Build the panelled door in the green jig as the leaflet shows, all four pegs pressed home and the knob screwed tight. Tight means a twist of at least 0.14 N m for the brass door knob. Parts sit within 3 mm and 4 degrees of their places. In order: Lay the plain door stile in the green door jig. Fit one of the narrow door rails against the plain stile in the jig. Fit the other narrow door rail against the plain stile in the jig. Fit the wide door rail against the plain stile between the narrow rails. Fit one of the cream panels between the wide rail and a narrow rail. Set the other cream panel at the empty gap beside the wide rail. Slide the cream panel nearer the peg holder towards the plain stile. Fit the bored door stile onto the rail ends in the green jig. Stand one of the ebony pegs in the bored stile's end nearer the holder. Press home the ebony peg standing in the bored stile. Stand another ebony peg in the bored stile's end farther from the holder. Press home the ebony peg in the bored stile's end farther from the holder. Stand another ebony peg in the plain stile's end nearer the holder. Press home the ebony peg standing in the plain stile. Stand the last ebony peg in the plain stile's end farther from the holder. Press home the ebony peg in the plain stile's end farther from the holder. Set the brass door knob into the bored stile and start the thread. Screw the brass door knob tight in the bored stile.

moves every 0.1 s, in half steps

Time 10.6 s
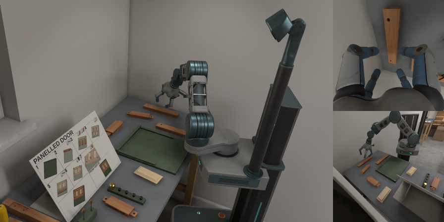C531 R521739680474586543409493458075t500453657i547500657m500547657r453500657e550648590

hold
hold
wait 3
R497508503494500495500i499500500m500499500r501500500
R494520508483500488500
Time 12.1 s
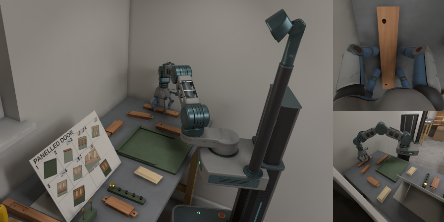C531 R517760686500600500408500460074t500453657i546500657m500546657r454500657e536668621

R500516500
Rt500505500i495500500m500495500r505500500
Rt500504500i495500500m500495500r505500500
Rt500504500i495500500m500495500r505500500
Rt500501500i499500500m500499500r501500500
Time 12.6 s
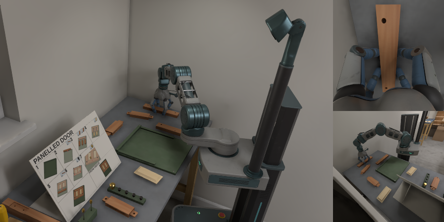C531 R517761686500600500408500460063t500459657i541500658m500541658r459500658e535669621

Rt500503499i495500498m500495498r505500498
Rt500506498i490500497m500490497r510500497
Rt500508497i487500496m500487496r513500496
Rt500507498m500488497
hold
Rr511500497
hold
R500498500
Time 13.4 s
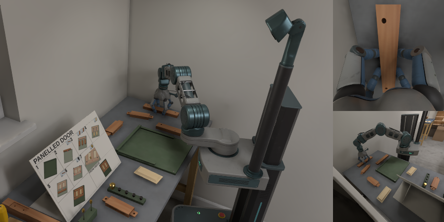C531 R517762686500600500408500460060t500460656i539500657m500540657r461500657e535669621

R500488500
R497472497501502503500
R493450481506510507500
R489434460514520513500
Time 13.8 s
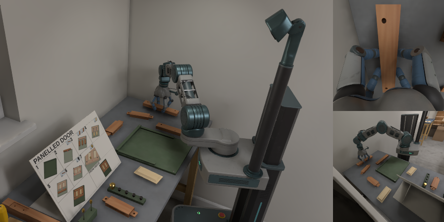C531 R516754683497600503406498465060t500460656i539500657m500540657r461500657e536665618

R481436434521530522500
R474446416524540530500
R472454406521546536500
R470458401516548538500
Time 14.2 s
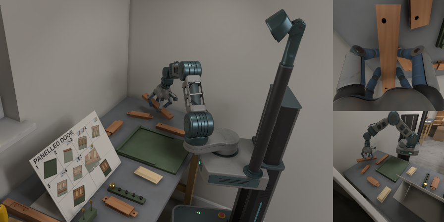C531 R510743666478595524402479493060t500460656i539500657m500540657r461500657e543650593

R468464396507548538500
R465474392497550536500
R464484390486550531500
R463494389476550524500
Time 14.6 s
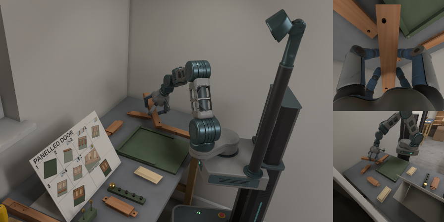C531 R502738642466589531415457529060t500460656i539500657m500540657r461500657e549640571

R460504390468550516500
R461512392464550508500
R462518399462548496500
R462524404465546486500e469510475
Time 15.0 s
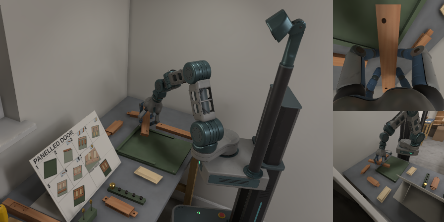C531 R494741620473594519434467568060t500460656i539500657m500540657r461500657e547637560

R464530409466546478500
R466532410468546473500
R468536424473542472500
R473538437478534475500
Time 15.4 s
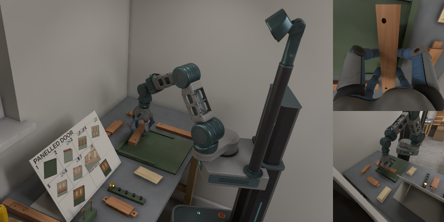C531 R487748601495600504456495590060t500460656i539500657m500540657r461500657e536641559

R485534460487522485500
R494528484494510495500
R499516497498502499500
hold
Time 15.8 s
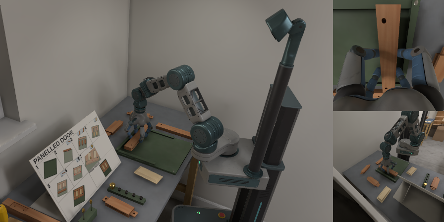C531 R486754597501600499463501593060t500460656i539500657m500540657r461500657e530645561

hold
hold
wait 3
R499508497498500504500
R497518497495502506500
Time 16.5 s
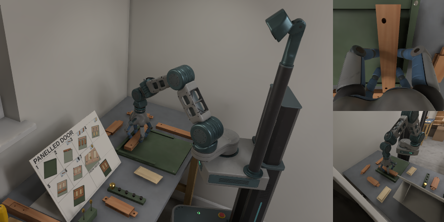C531 R486754597499600499463501593060t500460656i539500657m500540657r461500657e530645561

R498518499
R500512504499500502500
R501512503504498500500
R501514498507500499500t500504499i491500498m501491498r508500498
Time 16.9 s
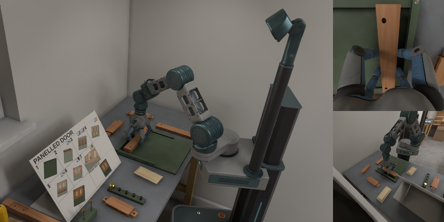C531 R486758597498600499463500593060t500460656i539500657m500540657r461500657e529646562

R501510498505500498500t500501499i497500499m500497499r503500499
Rt500499500i501500500m500501500r499500500
Rt500497500i503500500m500503500r496500500
Rr497500500
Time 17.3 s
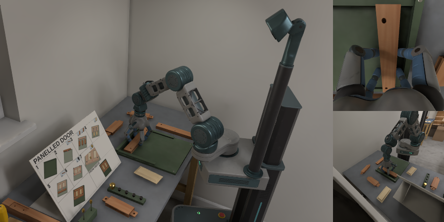C531 R486759597499600501463499593065t500458656i542500657m500542657r459500657e529646561

hold
hold
Rr498500501
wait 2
R503498499505500509500
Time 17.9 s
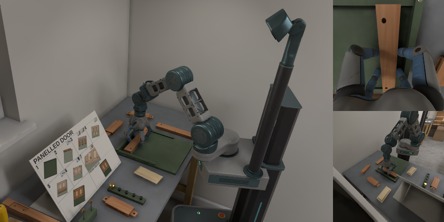C531 R486759597499600501463499593067t500457656i543500657m500543657r458500657e529646561

R503496497508500521500
R506492496514500533500r497500500
R508492497517500541500
R508490497517498545500
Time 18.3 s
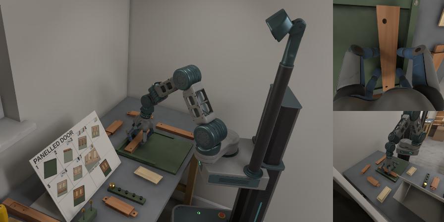C531 R487757597478597510465483592067t500457656i543500657m500543657r457500656e538642557

R505490498518498543500r498500501
R493492501515500535500
R481494507511500525500
R477498512507500514500
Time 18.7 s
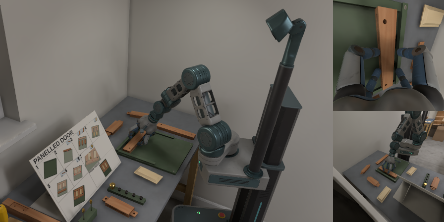C531 R485755597455587520471465589067t500457656i543500657m500543657r456500657e545640555

R478500510503500508500
R481500507
R487500505r501500500e497508501
hold
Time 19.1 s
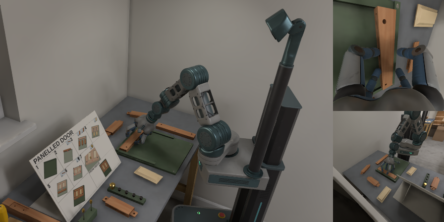C531 R481755599452585521472463589067t500457656i543500657m500543657r456500657e544642556

hold
Rt500501500
hold
Rr502500500
R505492498
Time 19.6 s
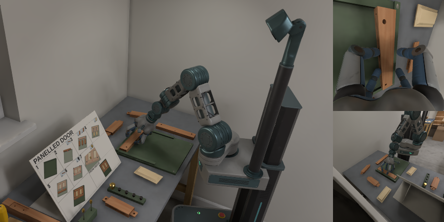C531 R481755599452585521472463589067t500457656i543500657m500543657r456500657e544642556

R511480494t500496500i505500500m500505500r497500500
R512458483500496500500t500495501r495500500
R508442468500490500500t500495501i505500500m500505500
R502448437503476499500
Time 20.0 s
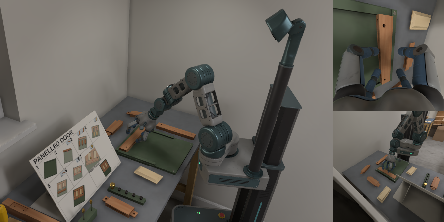C531 R483746595451585519469462587076t500453657i547500657m500547657r453500657e550637550

R497462404503464497500
R495470390503460497500t500499500r499500500
R494474387503458497500
R496478388503458499500
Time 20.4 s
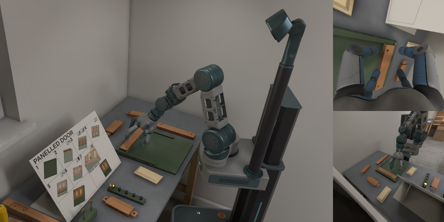C531 R482739573449585508445461574078t500451657i548500657m500548657r452500657e557633539

R496480388504458500500
R494482387506458501500
R492486387506458501500
R492490387505458502500
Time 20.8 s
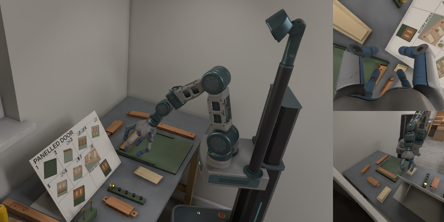C531 R481735548448585495426457552078t500451657i548500657m500548657r451500657e563631531

R495492386507458503500
R495496386508458501500e514506473
R495498386508458501500
R495502390508460501500
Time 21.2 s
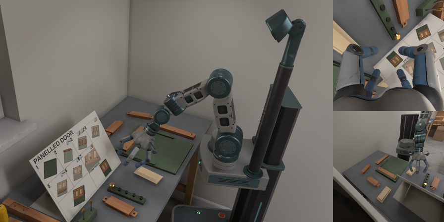C531 R480734523450585484414454523078t500451657i548500657m500548657r451500657e566632525

R494504396510464502500
R495506399510464502500
R495504399508464501500
R494506407508466501500
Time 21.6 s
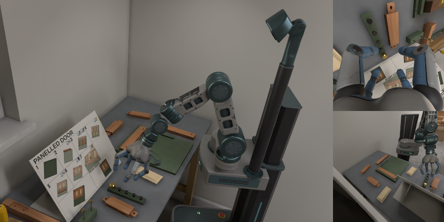C531 R479735500454586478412452496078t500451657i548500657m500548657r451500657e563633519

R495506419505470502500
R498504442504478502500
R499504464502486501500
R498502484
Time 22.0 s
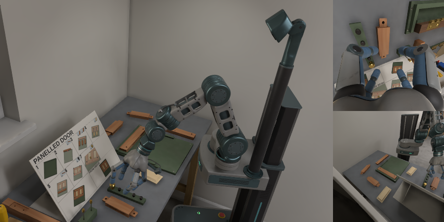C531 R478737487458587473415452479078t500451657i548500657m500548657r451500657e560635515

hold
hold
hold
hold
R500500500
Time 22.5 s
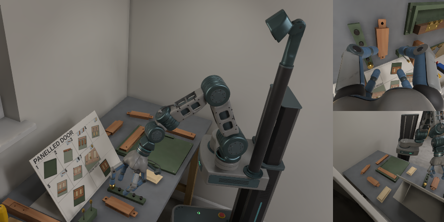C531 R478737486458587473415452479078t500451657i548500657m500548657r451500657e560635515

hold
hold
R496508498505500494500
R490520493512500483500
R481538489519500471500
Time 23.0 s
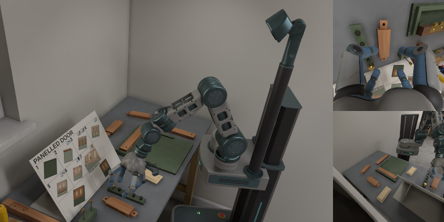C531 R477740485465591478411461476078t500451657i548500657m500548657r451500657e557636514

R477552487524500461500
R476558485526500457500e405558462
R478558486526500461500e412570458
R485554489519500471500e427562467
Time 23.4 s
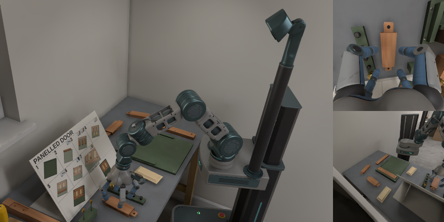C531 R473752483494600496404493472078t500451657i548500657m500548657r451500657e537648506

R490548493512500483500
R495536498506500492500
R500526500502500496500t500505500i496500500m500496500r504500500
R500514500
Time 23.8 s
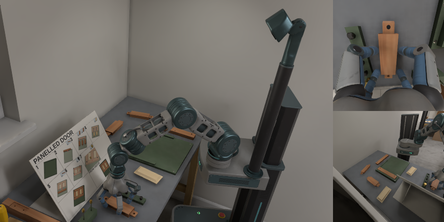C531 R472760482500600500404501472075t500453657i547500657m500547657r453500657e529655503

Rt500505500i496500500m500496500r504500500
R500500500t500505500i496500500m500496500r504500500
Rt500505500i496500500m500496500r504500500
Rt500499500i501500500m500496500r504500500
Rt500502500i498500500m500498500r502500500
Rt500505498i492500498m500493498r506500498
Rt500509497i487500497m500489497r511500497
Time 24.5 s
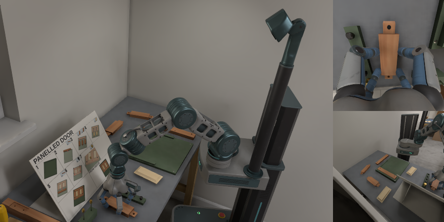C531 R472760482500600500404500472067t500458658i544500657m500543657r457500657e529656503

Rt500509498i487500497m500488497r512500497
Rt500508498m500488497
hold
hold
R500488500
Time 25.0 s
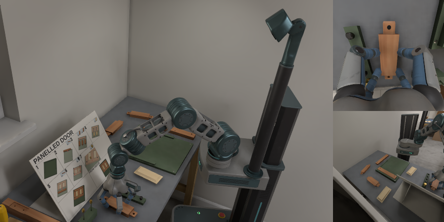C531 R472760482500600500404500472064t500459657i543500657m500542657r458500657e529656503

R501472503499504502500
R505456513498514505500
R510446526496526509500
R515448540491540516500
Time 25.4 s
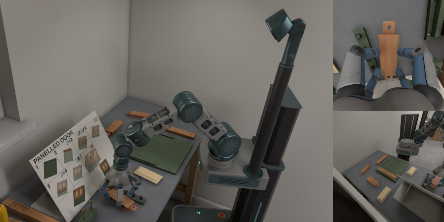C531 R473750486494600498401494486064t500459657i543500657m500542657r458500657e535650506

R519458550485550518500
R524466555483556519500
R523470556481556518500
R523472556480556515500
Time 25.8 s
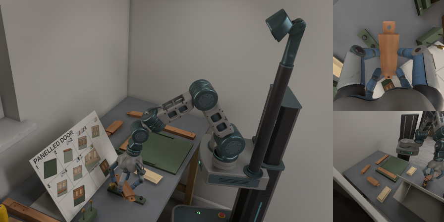C531 R478743498478597490406481528064t500459657i543500657m500542657r458500657e549639513

R520474557477556512500
R520478557476556509500
R522480558477558507500
R522484558479558504500
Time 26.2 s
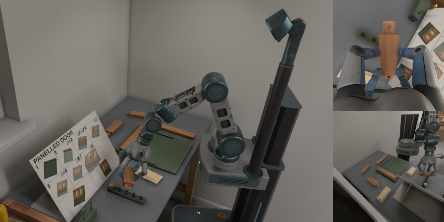C531 R482738510466593486428484568064t500459657i543500657m500542657r458500657e560634520

R522486558478558501500
R521490560477558498500
R521494560478558495500
R521498560482558492500
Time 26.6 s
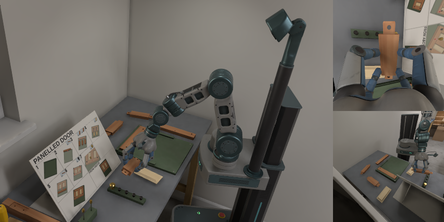C531 R486736523461591486464499593064t500459657i543500657m500542657r458500657e566631524

R522500558483558490500e513498510
R522502558483558488500e508502510
R520506557482558485500e499502513
R518510558483558484500m501488497
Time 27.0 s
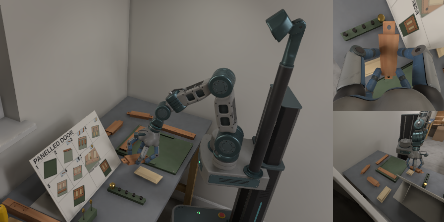C531 R491737535465593490507513599064t500459657i543500657m500542657r458500657e568631526

R518510558486558483500m501488497
R520512557489558482500m501488497
R518514557489558480500i488500497m501489497
R517518556491556476500m502489497
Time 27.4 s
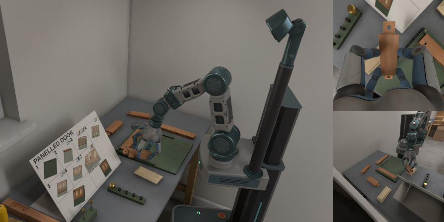C531 R495740548476597495551517585064t500459657i543500657m500542657r458500657e563631529

R517520556494556475500m502488497
R517520554495556476500m502488497
R517522554497556477500m502488497
R517526549499554478500m502489497
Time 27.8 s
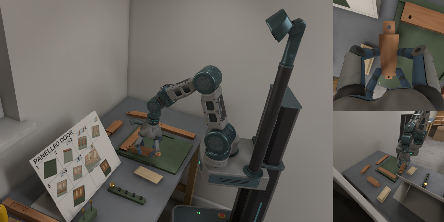C531 R500745559492600498583508555064t500459657i543500657m500542657r458500657e555633535

R515530544503548479500m502489497
R509530528504532486500m502488497
R505528513502514495500m502488497
R502516505m502488497
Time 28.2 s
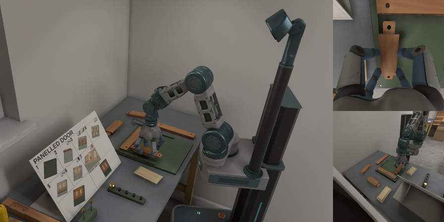C531 R502751565500600500593500538064t500459657i543500657m500542657r458500657e547636539

R502504501500500500500m502489497
Rm502489497
Rm502488497
Rt500507499m502488497
Rm502488497
Rm502489497
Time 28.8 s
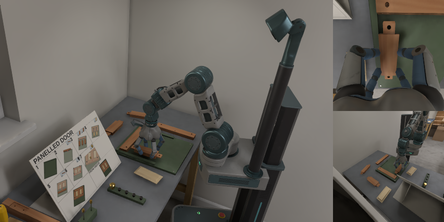C531 R502751565500600500593500538064t500459657i543500657m500542657r458500657e547636539

Rt500507498m502489497
Rm502489497
Rm502489497r510500498
R500502500m502489497
R497510501m502489497
R496518500498502499500m502489497
R491522500m502489497e486518511
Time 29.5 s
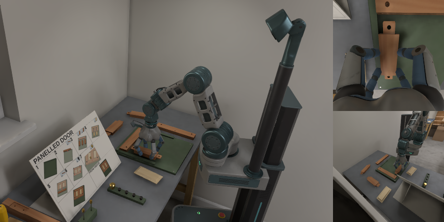C531 R501754565501600500593500537064t500459657i543500657m500542657r458500657e545637540

R486522502498500499500m502489497
R481512503m502489497
R475504506m502489497
R474500508m502489497
